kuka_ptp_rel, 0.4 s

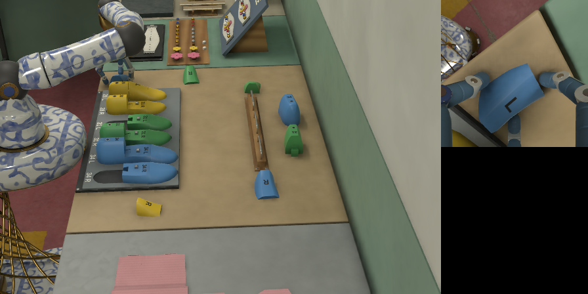R joints -17 80 84 97 98 -82 -93, 281 448 16, 1 3 -100, 90 43 2, 70, tips 0 -43 147, 38 22 147, -38 21 147. Torso joints 488. Base. Camera 586 -1558 1078, 1 83 -56, 100 -3 -2

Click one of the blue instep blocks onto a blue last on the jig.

GRIP(61.0)
SET_thumb({thumb_x 0.0, thumb_y 5.2, thumb_z 0.0})
SET_index({index_x -4.3, index_y -1.6, index_z -0.1})
SET_middle({middle_x 4.3, middle_y -2.1, middle_z 0.0})
